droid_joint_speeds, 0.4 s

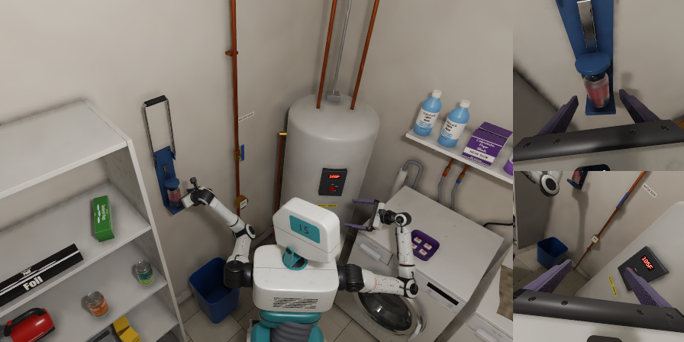R joints 12 62 28 109 -69 83 -59, 453 -326 1054, 53 72 -45, 83 -36 42, 128. L joints 68 -7 36 113 130 95 -23, 495 557 1092, 54 64 -55, 76 -65 0, 100. Torso joints 269. Camera -705 155 2290, 76 1 -64, 3 -100 2

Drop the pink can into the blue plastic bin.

[0.00, 0.00, 0.00, 0.00, 0.00, 0.00, 0.00, 0.00, -0.02, 0.03, 0.06, -0.08, 0.06, -0.08, 0.03, 0.22, 0.000]
